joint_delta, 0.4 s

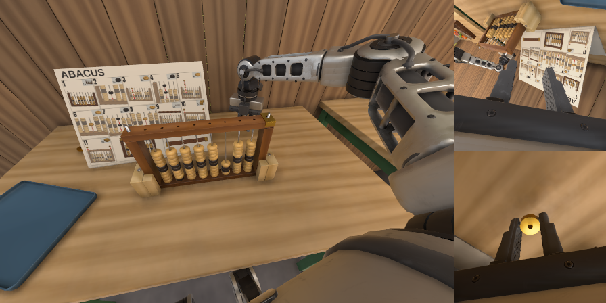R joints 102 41 -113 71 -76 78 -109, 545 -287 51, 0 0 -100, -69 -72 0, 25. L joints 116 88 -95 84 -36 94 -47, 387 392 271, 20 -81 -55, 86 41 -29, 36. Torso joints 319. Base. Head -23 44. Camera 115 -32 396, 66 -28 -70, -39 -92 0

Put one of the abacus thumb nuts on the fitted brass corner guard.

R559433541486528585498476 B500500500
